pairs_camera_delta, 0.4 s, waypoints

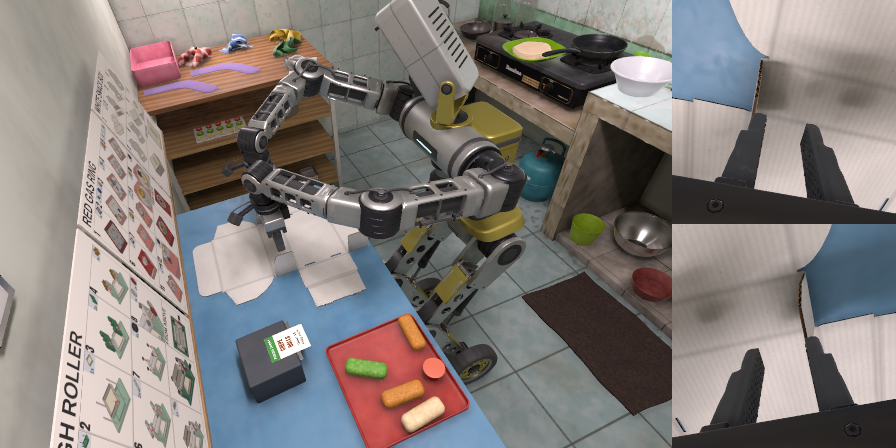R -193 -59 1173, 8 73 68, -35 -62 70, 35. L -148 46 1060, 12 72 69, -36 -62 70, 30. Base. Camera 832, -9 -73 -68

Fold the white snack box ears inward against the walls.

R: position x=+14 y=-31 z=+28 grip=+7 | L: position x=+6 y=+17 z=-26 rotation rx=+2.3 ry=+3.8 rz=-4.4 grip=+8
